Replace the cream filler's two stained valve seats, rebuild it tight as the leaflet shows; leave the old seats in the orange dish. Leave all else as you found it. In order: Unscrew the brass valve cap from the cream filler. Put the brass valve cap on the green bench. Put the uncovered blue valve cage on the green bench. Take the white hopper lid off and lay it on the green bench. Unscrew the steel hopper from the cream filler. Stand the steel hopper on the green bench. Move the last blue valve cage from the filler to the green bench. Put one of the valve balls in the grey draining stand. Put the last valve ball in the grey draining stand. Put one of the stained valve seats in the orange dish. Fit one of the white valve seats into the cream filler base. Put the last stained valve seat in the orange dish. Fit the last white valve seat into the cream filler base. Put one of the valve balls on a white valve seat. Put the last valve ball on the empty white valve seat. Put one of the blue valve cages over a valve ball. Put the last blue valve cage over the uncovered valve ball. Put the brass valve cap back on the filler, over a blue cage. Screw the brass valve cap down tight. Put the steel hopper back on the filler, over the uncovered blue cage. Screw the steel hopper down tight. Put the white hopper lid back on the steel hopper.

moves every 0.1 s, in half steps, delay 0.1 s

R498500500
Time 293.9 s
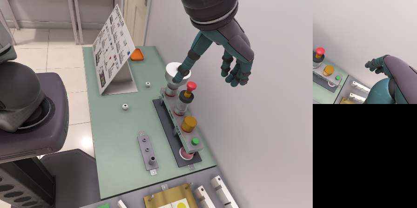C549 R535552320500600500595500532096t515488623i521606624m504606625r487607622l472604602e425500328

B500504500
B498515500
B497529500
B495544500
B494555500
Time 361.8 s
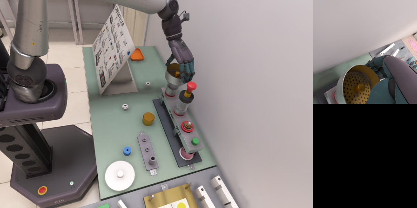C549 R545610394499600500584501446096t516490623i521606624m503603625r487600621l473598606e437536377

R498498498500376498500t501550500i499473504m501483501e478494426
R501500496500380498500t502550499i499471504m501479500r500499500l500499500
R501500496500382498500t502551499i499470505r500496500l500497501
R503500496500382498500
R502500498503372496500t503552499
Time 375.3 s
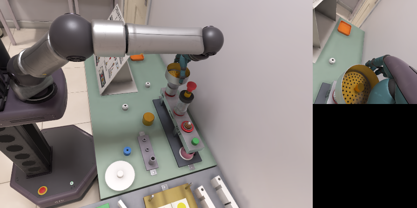C549 R545609394500600500499500600096t513480619i522612621m503612622r487610620l472606601e462557344

R496498501500628500500t503500500i499501500l499504497
R496500499500646500500i500497502
R498500500500650498500
R498500498500644498500m501500500
R498498498501634496500t499500500
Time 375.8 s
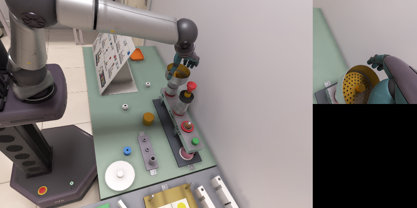C549 R544609394498600499574502567096t516479618i521614619m503615621r487615616l472613596e441540355

R498496498501626496500
R498494500501620496500
R498492500501620496500
R500492500498624498500
R500492498498630498500
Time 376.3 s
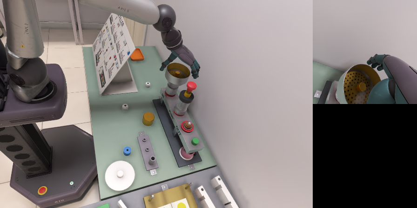C549 R544610394498600501600502492096t516479618i521614619m504615621r487615616l471613596e434535374

R502494498496626497500e547518560
R500494498496616497500m500498501l500499501
R500496498496590497500t499511506i500489506m500487505r500489505l501490507
R498496498496560497500
Rt500512505i500489505m500489503r500490504l501488508
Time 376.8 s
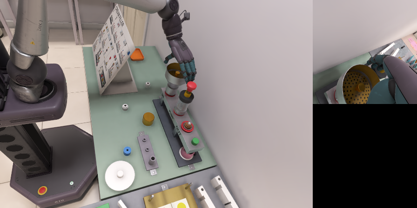C549 R545609394500600501568501426096t515483621i521610622m504608623r487610619l472608600e443538383

R498498500498514500500t500511502i500489502m500493501r500491501l500492505
Rt501499499i499502499m500499500l500497502
R498498500t500517504i499494502m500494501r500497500
Rt501536504i499484504m500489501
Rt502551500i499474504m500484500
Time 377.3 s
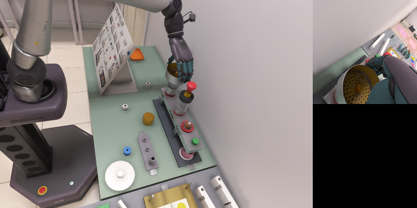C549 R545609394500600500560500420096t515491624i521605624m504602625r487599621l472599605e444539384

Ri499474504
R499500496500484500500t501550499i499470505m500480500r500497500l500498501
R499500496500458500500
R499500496500424500500
R498502498500392500500t501551499r501492501
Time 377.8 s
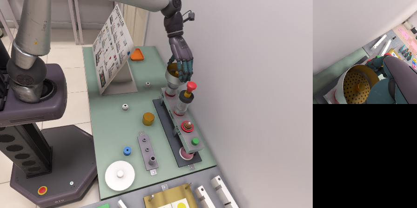C549 R545608395500600500569500427096t515492624i522605625m504602625r487598621l472598606e441538382

R498502498500376500500
R498502498500372500500r501495501
R498502498500376500500
R498504498500380498500
R500504498500382498500m501481499r500494501e521516410
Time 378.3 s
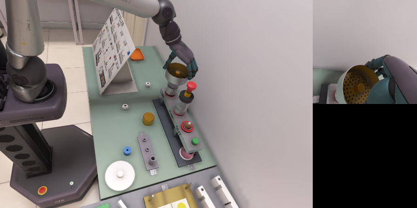C549 R544608394499600500600501496096t515492624i522605625m504602626r487597622l472597606e434535370

R500504498500380500500
R500502498502370500500
R500502498502358500500
R500502498502348500500m501482500r501496500
R500502498502346500500
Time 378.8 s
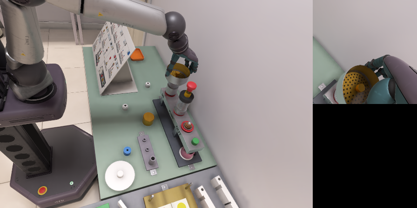C549 R544608394500600499570501571096t515491624i522604625m504601625r487596622l472597606e445543350

R500502498502360500500
R498502498502384500500t499553499r501499500
R498502498502418500500
R498500500500450500500
R498494500500474500500i498472504r500497500
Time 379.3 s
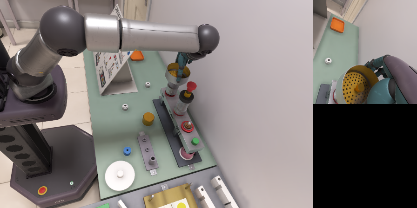C549 R545608394500600500498500600096t516491624i522604625m504601626r488596622l472597606e464559344

R498486502
R498484502
hold
hold
hold
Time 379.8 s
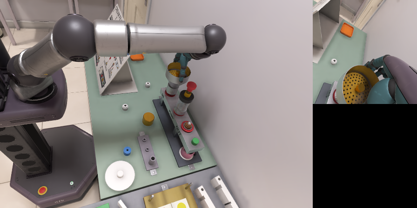C549 R545607394500600500491500600096t513492624i522603625m504601626r487597621l472597606e466560345

R498494500
hold
R498492500t502552499r500497501
R498472500
R498454500
R494432499t503552500i497472504r501494501
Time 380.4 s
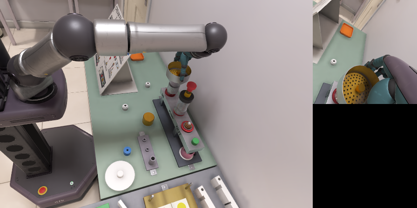C549 R545604394500600500491500600096t513492624i522603625m504602626r487597622l472597606e466559346

R489426494
R468440477
R445462457
R419494435
R402520420r501496500e397454441
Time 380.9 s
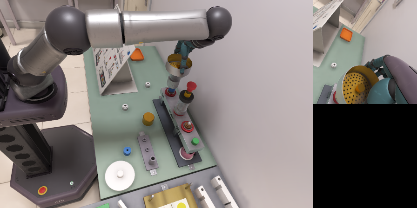C549 R539595389500600500491500600096t515491624i521603625m504601626r487596622l472597606e459554344

R392540414
R389554413
R390562415
R392568416
R394570416
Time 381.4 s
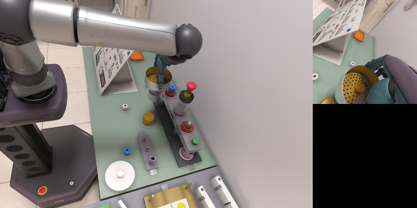C549 R519606373501600500491500600096t515491624i521603625m504601626r487596622l472597606e438546335

R394572416
R394572418
R396574419
R396574419500498502500t501551499m502482499r501497500
R398576419
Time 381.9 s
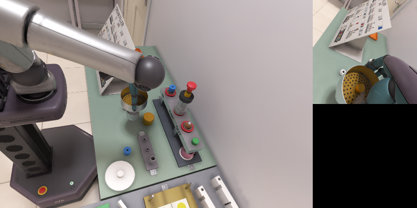C549 R499621357500600500491500600096t515491624i521603625m504601626r487596622l472597606e422543333

R404576426
R418576437
R443570458e485500493
R468560477t500539502i498479504m501486500r500498500e502502492
R485540491t500513502i499493502m500495500r500499500e509502498
